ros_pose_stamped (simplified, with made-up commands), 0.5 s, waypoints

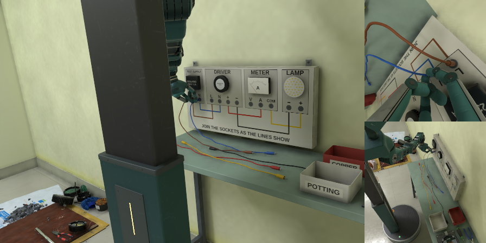R 566 340 1034, 66 -24 -71, 75 12 65, 17, tips 0 29 106, 9 5 153, -9 5 153. Base. Camera -645 -620 1357, 73 63 -26, 63 -77 -9
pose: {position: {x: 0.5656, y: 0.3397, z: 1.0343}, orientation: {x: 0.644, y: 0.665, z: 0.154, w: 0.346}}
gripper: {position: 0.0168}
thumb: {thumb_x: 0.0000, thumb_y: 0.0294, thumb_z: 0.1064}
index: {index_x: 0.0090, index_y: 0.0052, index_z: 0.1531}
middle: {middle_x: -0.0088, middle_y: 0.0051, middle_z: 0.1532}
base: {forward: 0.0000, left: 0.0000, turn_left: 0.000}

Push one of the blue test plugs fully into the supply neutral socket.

pose: {position: {x: 0.5657, y: 0.3398, z: 1.0341}, orientation: {x: 0.644, y: 0.665, z: 0.154, w: 0.346}}
gripper: {position: 0.0191}
thumb: {thumb_x: 0.0000, thumb_y: 0.0294, thumb_z: 0.1061}
index: {index_x: -0.0103, index_y: -0.0060, index_z: 0.1415}
middle: {middle_x: 0.0104, middle_y: -0.0060, middle_z: 0.1415}
